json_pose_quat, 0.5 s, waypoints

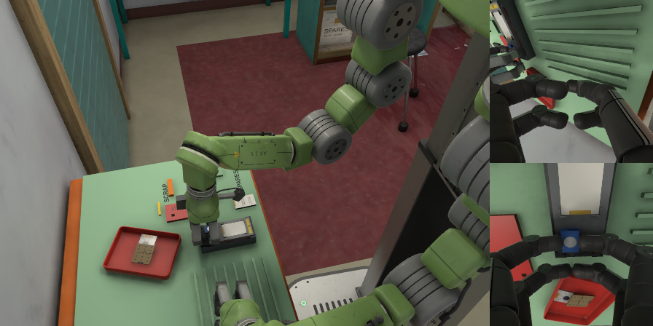R 450 -77 863, 8 1 -100, -4 100 1, 13, tips 19 -15 128, 18 14 127, -18 8 128, -18 -8 128. L 428 141 911, 20 -61 -77, 16 79 -59, 0, tips 0 0 147, 18 -11 108, -18 -11 109, -18 11 109. Base. Camera 434 463 1664, -11 -67 -73, -98 18 -2
{"right": {"position": [0.450, -0.077, 0.863], "rotation": [0.041, -0.020, 0.999, 0.005], "gripper": 0.013, "thumb": [0.019, -0.015, 0.128], "index": [0.018, 0.014, 0.127], "middle": [-0.018, 0.008, 0.128], "ring": [-0.018, -0.008, 0.128]}, "left": {"position": [0.428, 0.141, 0.911], "rotation": [0.120, 0.044, 0.939, -0.319], "gripper": 0.000, "thumb": [0.000, 0.000, 0.147], "index": [0.018, -0.011, 0.108], "middle": [-0.018, -0.011, 0.109], "ring": [-0.018, 0.011, 0.109]}, "base": [0.000, 0.000, 0.000]}

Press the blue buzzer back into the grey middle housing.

{"right": {"position": [0.449, -0.078, 0.871], "rotation": [0.040, -0.020, 0.999, 0.003], "gripper": 0.000, "thumb": [0.019, -0.010, 0.128], "index": [0.018, 0.008, 0.128]}, "left": {"position": [0.431, 0.141, 0.911], "rotation": [0.119, 0.044, 0.939, -0.319], "gripper": 0.001, "thumb": [0.001, 0.001, 0.147], "ring": [-0.018, 0.011, 0.108]}}
